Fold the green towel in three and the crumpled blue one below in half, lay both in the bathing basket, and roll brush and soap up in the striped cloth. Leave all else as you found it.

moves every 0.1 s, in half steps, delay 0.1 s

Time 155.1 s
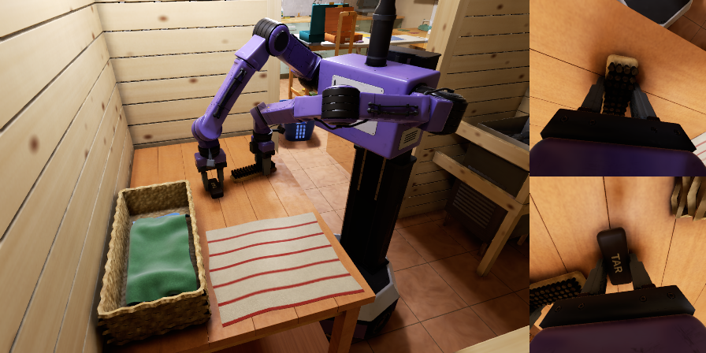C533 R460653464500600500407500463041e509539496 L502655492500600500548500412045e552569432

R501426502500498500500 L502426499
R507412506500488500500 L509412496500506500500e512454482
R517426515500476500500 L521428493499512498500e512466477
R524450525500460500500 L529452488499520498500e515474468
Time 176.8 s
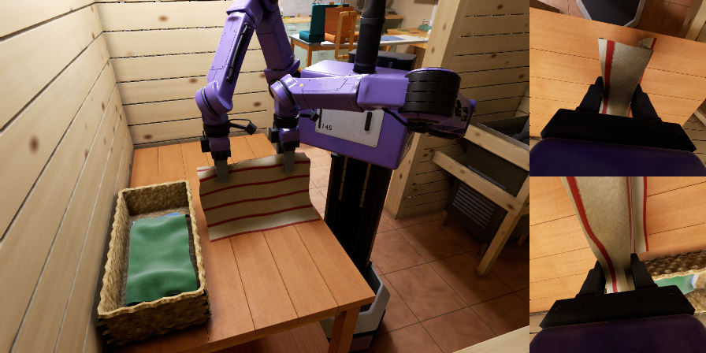C533 R474617428500600499527499404045e500511488 L519617441500600500527500404049e580548385

R509468470e493502499 L508468473e525488487
R515534444e481518445 L515536444e527522462
R520580424e481532408 L522582423e532548447
R521590417 L523590416e535552448
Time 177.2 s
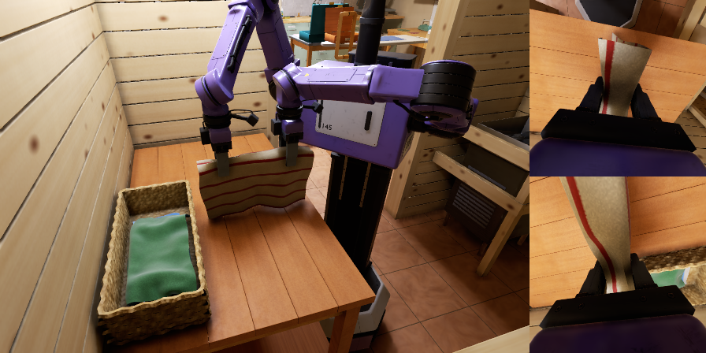C533 R476614422500600500527500404045e501511488 L521614435500600500527500404049e585545384

R525592422 L524590423e534554453
R526590428 L524588429e536556457
R524590429 L523588432e537556460
R523590425 L523588427e539558464
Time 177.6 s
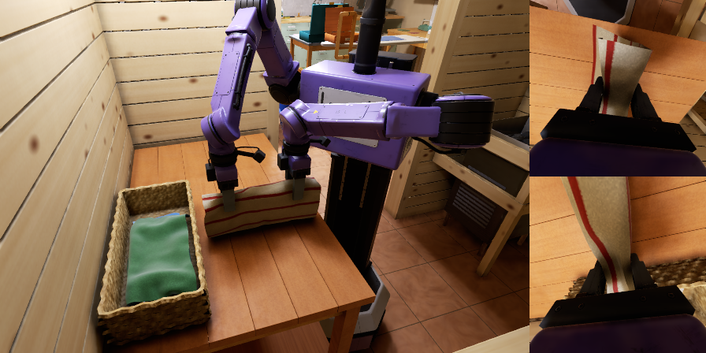C533 R480631407500600501527501404044e498520470 L525631420500600500527500404049e591556374

R524590423 L524588423e541558468
R525586422 L524586423e542556471
R524576429 L522574430e540550477
R522562439498500501521 L521560441498500501517
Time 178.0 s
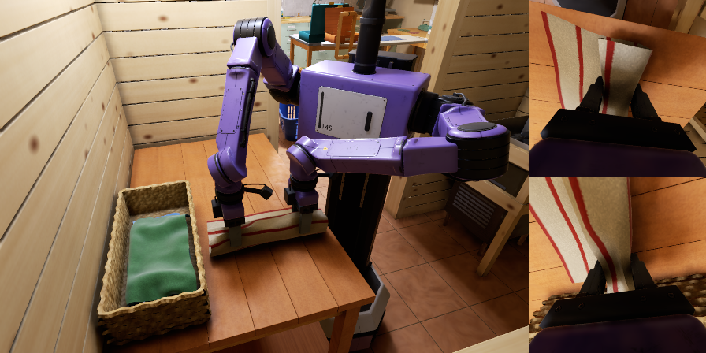C533 R484646394500600501527501404044e498533453 L529646407501600500527500404049e599567368

R514538461 L512536462
R506518482 L506516484
hold
R498494501 L499494503
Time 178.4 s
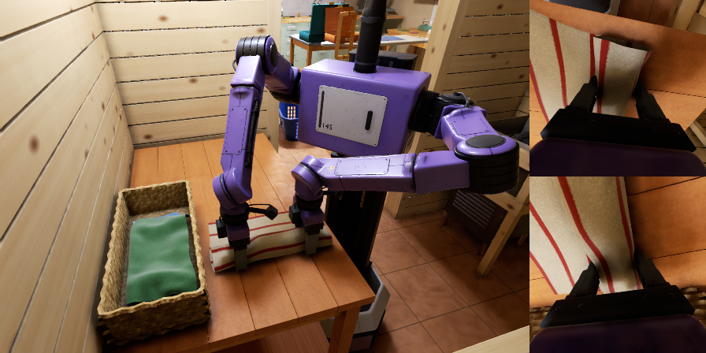C533 R487654386500600501527501404065e499542446 L532654399500600500526500404066e604572365

R499464503 L499464503
R498434505 L498434505
R493424525500500500497 L493424525500500500497e497458508
R487436547500500500494 L487436547500500500494
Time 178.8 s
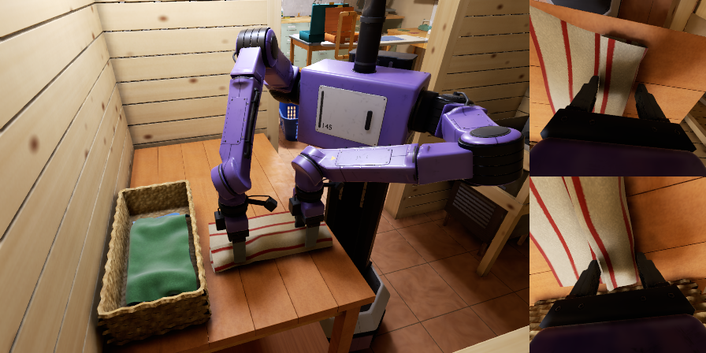C533 R486647386500600500527500404064e500538448 L531647399500600500527500404066e604568366

R479452568 L480452570
R473460579500500500496 L473460581500500500496
R472466588 L472466588e442472531
R475468584 L474468583e446476532
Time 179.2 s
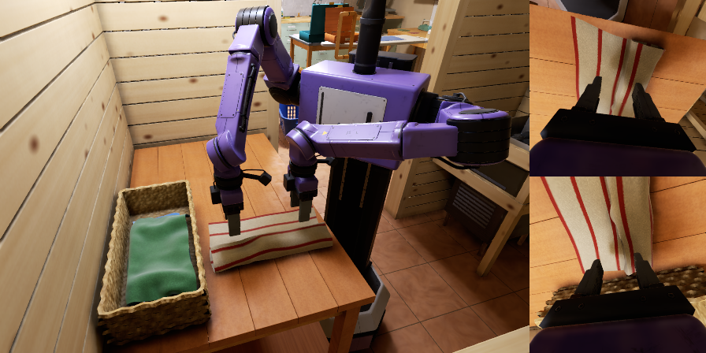C533 R482637399500600499527499404055e499528459 L527637412500600499527499404056e598561369

R485480556 L484478555e464488522
R493492525 L495490524
hold
hold
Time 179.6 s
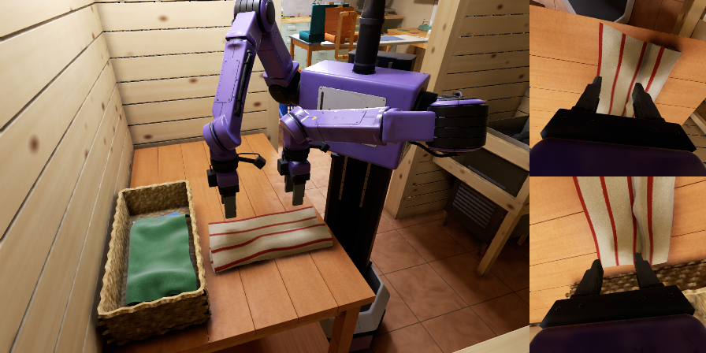C533 R480634409500600499527499404055e498522467 L525634422500600499527499404056e591558374

hold
R494528522 L515528524
R489560541 L530560544
R489586541 L530586544e477540501
